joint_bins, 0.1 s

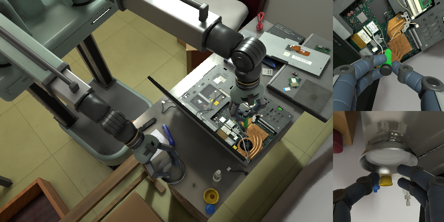R joints -3 70 70 9 -25 -102, 681 -124 45, 70 10 -71, -15 99 -1, 26, tips 0 -22 146, 12 21 146, -12 21 147. L joints -3 89 272 0 -78 -133, 787 131 140, 19 -1 -98, 71 70 13, 6, tips 0 12 145, 12 -11 146, -12 -13 146. Torso joints 636. Camera 864 -259 828, -36 32 -87, 78 62 -10

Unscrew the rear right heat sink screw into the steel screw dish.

128 128 128 128 128 128 53 128 128 128 128 128 128 128 128 128 128 128 128 128 128 173 0 128 128 128 128 128 128 128 128 128 128
